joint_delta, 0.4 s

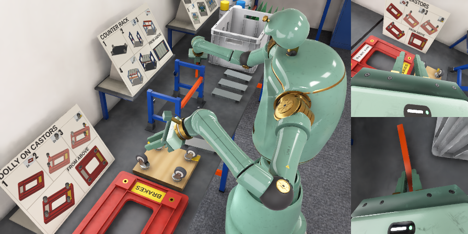R joints 31 43 -1 73 45 -109 -73, 477 -640 37, 5 -53 -85, -100 -8 -1, 13. L joints 53 78 -32 126 -149 78 24, 537 375 306, 82 1 -58, 0 -100 -2, 26. Torso joints 305. Base. Camera 337 1125 1074, 12 -76 -64, -99 -16 1

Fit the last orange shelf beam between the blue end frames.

R525504535550547389519487 L499501500500500499501500 B500500500
